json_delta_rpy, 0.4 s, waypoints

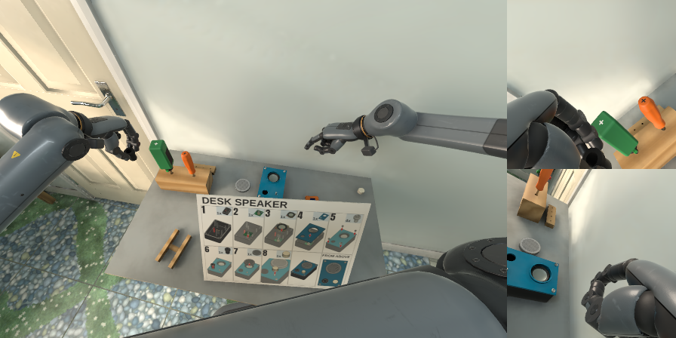R 512 -331 196, 0 0 -100, 77 64 0, 0, tips 35 78 94, 29 110 121, 6 40 64, -13 37 60. L 559 237 289, 0 0 -100, -91 41 0, 17, tips 16 -29 123, 25 -62 125, 6 -62 124, -14 -43 56. Base. Head -11 54. Camera 121 -14 733, 57 -12 -81, -20 -98 0

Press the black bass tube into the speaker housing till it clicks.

{"right": {"position": {"x": 0.2, "y": -0.3, "z": -0.1}, "thumb": {"thumb_x": -0.3, "thumb_y": 0.0, "thumb_z": 0.1}, "index": {"index_x": -0.3, "index_y": -0.7, "index_z": -0.1}, "middle": {"middle_x": 0.0, "middle_y": 0.0, "middle_z": -0.1}, "ring": {"ring_x": 0.2, "ring_y": 0.0, "ring_z": -0.1}}, "left": {"position": {"x": -16.6, "y": -98.1, "z": 5.5}, "rotation": {"roll": -0.7, "pitch": 0.1, "yaw": -25.1}, "grip": 0.02, "thumb": {"thumb_x": 1.8, "thumb_y": -15.3, "thumb_z": -4.7}, "index": {"index_x": -1.0, "index_y": 10.1, "index_z": -3.1}, "middle": {"middle_x": 0.0, "middle_y": 6.1, "middle_z": -2.6}, "ring": {"ring_x": 0.1, "ring_y": 0.0, "ring_z": -0.1}}, "head": {"pan": 0.1, "tilt": -0.1}}
